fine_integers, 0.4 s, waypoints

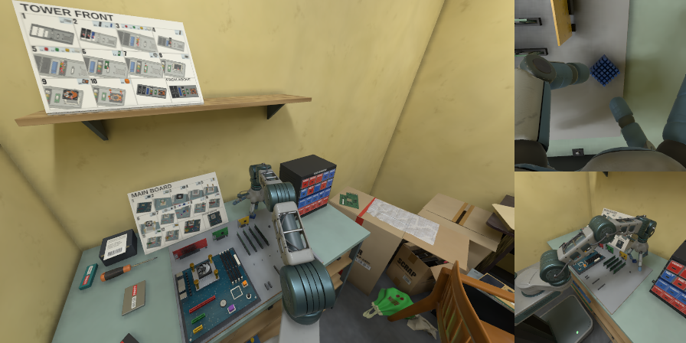R 687 -247 65, 5 5 -100, 70 -72 -1, 40, tips 0 -29 157, 124 0 138, 0 29 157, -124 0 138. Base. Camera 18 117 740, 76 -44 -48, -50 -87 0
68650,-24692,6467,-28817,-11667,-967,3954,0,-2923,15743,12392,0,13810,0,2931,15730,-12406,0,13811,0,0,0

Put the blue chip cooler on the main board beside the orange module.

68621,-24751,2986,-28917,-11496,-1004,3931,0,-2928,15741,12398,0,13803,0,2940,15725,-12414,0,13763,-1,0,-6
